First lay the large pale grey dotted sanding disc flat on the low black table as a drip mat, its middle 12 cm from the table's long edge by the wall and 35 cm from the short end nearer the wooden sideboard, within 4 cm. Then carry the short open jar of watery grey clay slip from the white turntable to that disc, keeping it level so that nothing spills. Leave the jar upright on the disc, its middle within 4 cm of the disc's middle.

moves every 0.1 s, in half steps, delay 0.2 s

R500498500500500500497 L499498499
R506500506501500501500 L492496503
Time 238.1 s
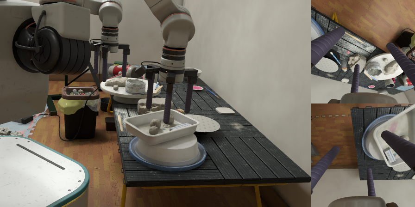C519 R517587473500600500418500557116e450451468 L462588567500600500417500556116e370495588

R516502515504502504489 L478494512
R533504532510504510500 L457492525
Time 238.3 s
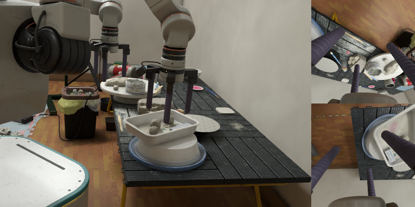C519 R518587473500600500418500557116e450451468 L461588567500600500418500557116e370495588

R550508549514504514480 L433486538
R566510561519506518500 L419482547
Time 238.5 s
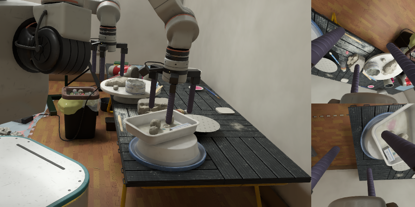C519 R520587476497600502418496558116e453451468 L458588569500600500418500557116e368495589

R572510566520506519478e620526488 L412482548
R573512568520506519500e616536492 L409482551
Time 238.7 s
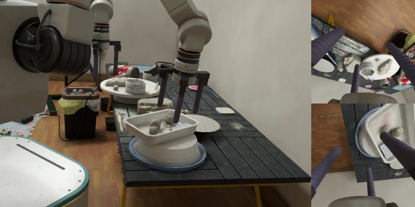C519 R527588482491599508420488559098e463452467 L450586574500600500418500557116e360495590

R573510568520506519491e613544486 L408480553
R573510568520508519500e609550482 L406480551
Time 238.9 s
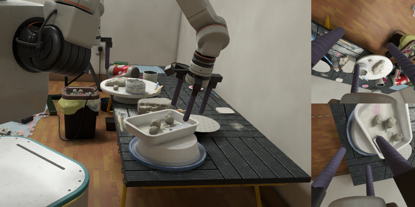C519 R535590489483597516423477559087e477455465 L441584580501600500418501557116e349495591

R575508569520508519491e604558484 L408482553
R574508571523506519500e599564484 L410482550
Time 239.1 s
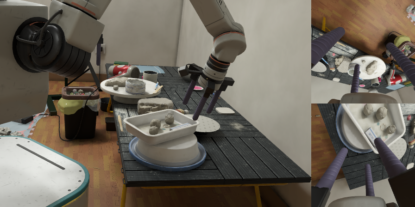C519 R543591497476594524427466559078e489459464 L431582585501600500418501557116e337495590

R575508569523506519491 L413482547
R575508569522508521500 L429484540
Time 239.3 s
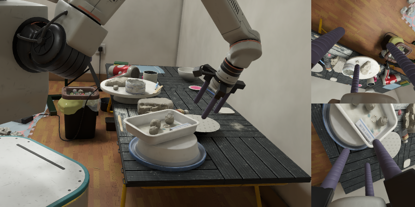C519 R552592505469590531431456558069e500465462 L421581591501600500418501557116e326497588

R575508572520508519493 L451490528
R571510568522508518500 L473494516
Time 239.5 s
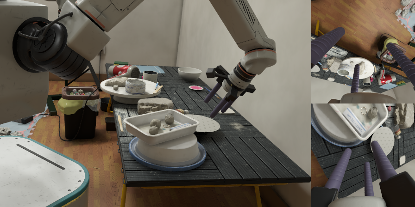C519 R560593512463584539436446556059e511473460 L412579596501600500418501557116e317499586

R564512564523508519500e568600499
R548520551523508519500e558600500
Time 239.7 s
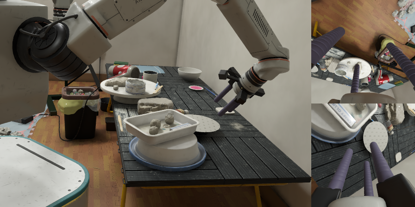C519 R568595520458578546442438553052e521483459 L407578599501600500418501557116e311501584

R528534538523508522500
R509546525525508524500
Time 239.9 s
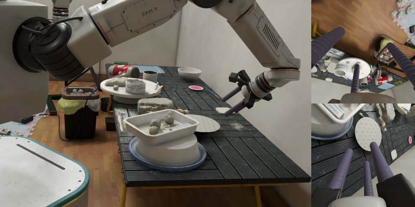C519 R575597526453571553449430549052e528494459 L407578599500600500418500557116e310501584

R496554518526508525497
R492554514525510524500
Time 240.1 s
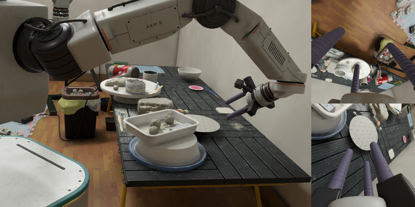C519 R577601529449562559457421545052e534505458 L407578599500600500418500557116e311501584

R492552511523508522500
R490542510520506517500
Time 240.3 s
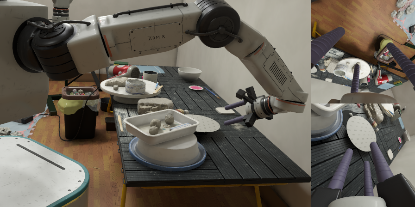C519 R577609531445548568468412537052e539521455 L407578599500600500418500557116e311501584

R494530506513506512500 L497500500
R496514504509504508500
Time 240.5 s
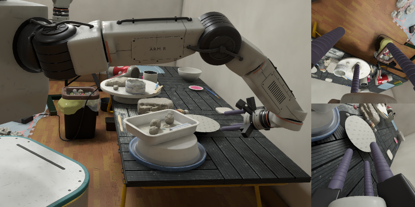C519 R576614532443541571474409532052e540526454 L407578599500600500418500557116e311501584

hold
hold
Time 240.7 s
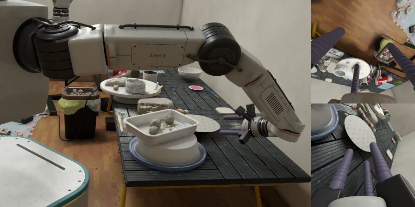C519 R576616533443535574479406528049e541532454 L407578599500600500418500557116e311501584

hold
R499498499
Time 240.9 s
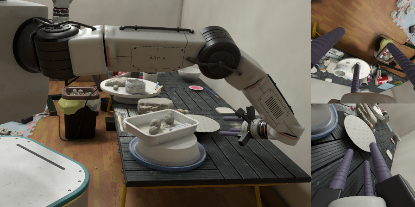C519 R576617533443534575479406527049e541534454 L407578599500600500418500557116e311501584

hold
hold
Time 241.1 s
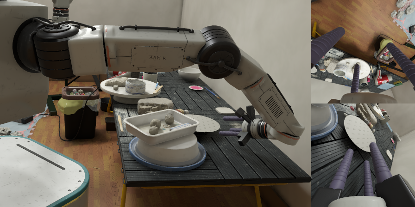C519 R576617533443534575479406527049e541534454 L407578599500600500418500557116e311501584

hold
L500498500
R497496500
hold
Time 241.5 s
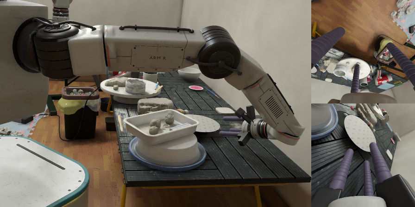C519 R576617533443534575479406527049e541534454 L407578599500600500418500557116e311501584

hold
R499496499
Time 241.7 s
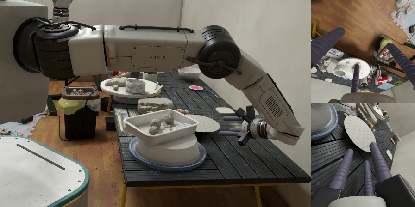C519 R576617533443534575479406527049e541534454 L407578599500600500418500557116e311501584

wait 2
R493508504
R486520506
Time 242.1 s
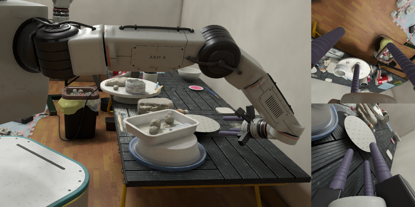C519 R576617533443534575479406527049e541534454 L407578599500600500418500557116e311501584

R478534512
R472540515
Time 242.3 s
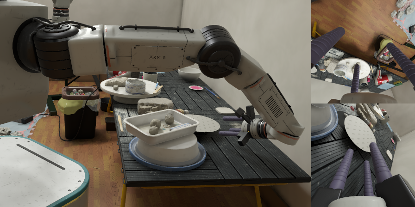C519 R575617533443534575479406527049e541534454 L407578599500600500418500557116e311501584

R469530523e496510524
R468514530e498502528
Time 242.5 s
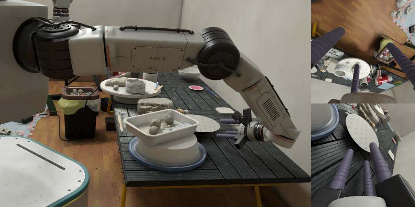C519 R573621534443534575479406527049e541536455 L407578599500600500418500557116e311501584

R470502537e495492526
R471500536
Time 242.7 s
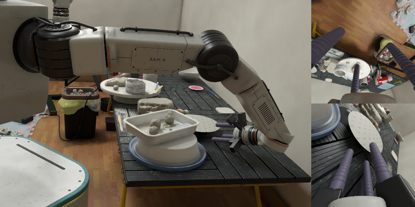C519 R570625537443534575479406527049e541537457 L407578599500600500418500557116e311501584

R475498529
R482498519500500500477
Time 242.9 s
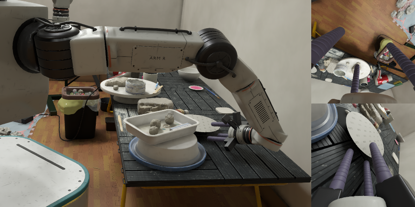C519 R566626541443534575480406527049e540536460 L407578599500600500418500557116e311501584

R492494509
R497490503500500500463
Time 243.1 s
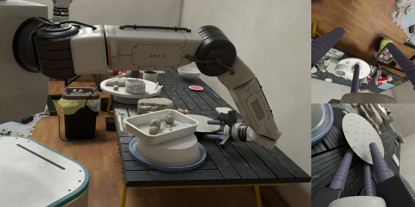C519 R564626544443534575479406527049e540535462 L407578599500600500418500557116e311500584

R499482501
R497472503501500499472
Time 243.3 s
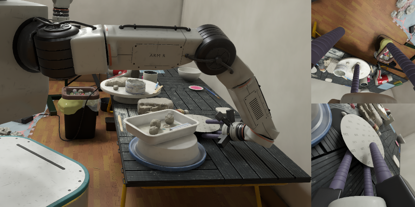C519 R563626545443534575479406527048e540534462 L407578599500600500418500557116e311501584

R496462504
R496456501
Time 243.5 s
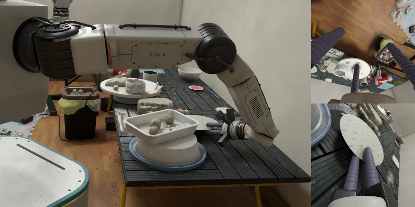C519 R563624546443534575480406527015e540533462 L407578599500600500418500557116e311501584

R496448501
R497440503e493454496
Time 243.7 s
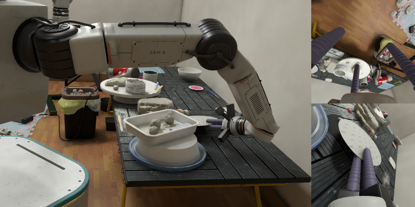C519 R562620547443533575480405526009e540530460 L407578599500600500418500557116e311500584

R497446503
R497456500
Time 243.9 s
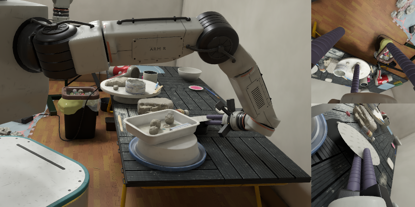C519 R562615547443534575479406526008e539525459 L407578599500600500418500557116e311501584

R499474499
hold
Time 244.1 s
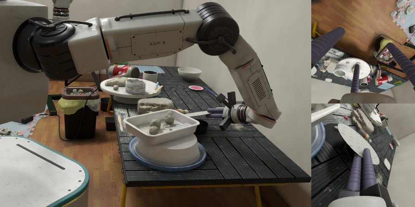C519 R562609547443534575479406527008e538520458 L407578599500600500418500557116e311501584

hold
R506498500500504500500
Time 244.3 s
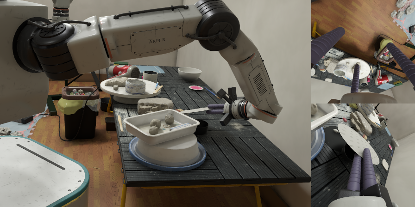C519 R562606547443534575479406527008e538517457 L407578599500600500418500557116e311501584

R516496501500512500500
R528498502500520500500
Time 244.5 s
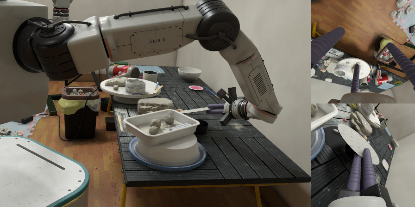C519 R562606547443534575479406527008e538518457 L407578599500600500418500557116e311501584

R538500501500526500500
R545498502500532500500
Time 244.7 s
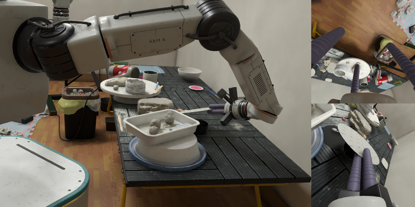C519 R563606547446534577480406528008e538517456 L407578599500600500418500557116e311501584

R548498505500536500500
R550498503500536500500e498488487
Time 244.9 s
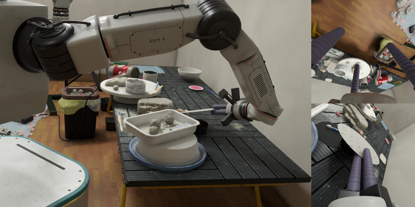C519 R567606547454534582483406530008e538516454 L407578599500600500418500557116e311501584

R550500500500534500500
R550502500500534500500
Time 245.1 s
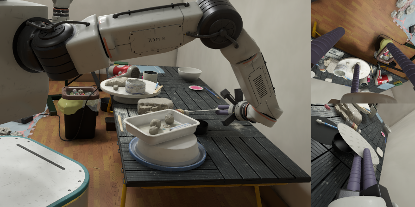C519 R573606548465534587488406532008e538515451 L407578599500600500418500557116e311501584

R550506500500532500500
R545518499500524500500
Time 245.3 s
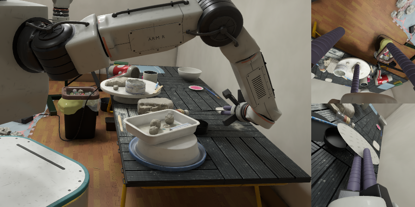C519 R580606548479534592493406533008e538513449 L407578599500600500418500557116e311501584

R538532501500516500500
R533542501
